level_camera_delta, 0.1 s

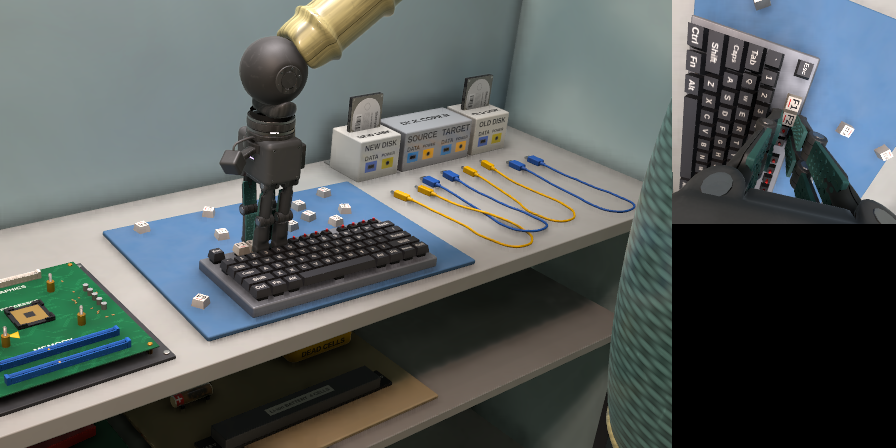R -52 566 1142, 0 100 0, -58 0 81, 16. Base. Camera 616, 4 43 90, 100 -8 0

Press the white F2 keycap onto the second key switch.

R500500500500500500510 B500500500
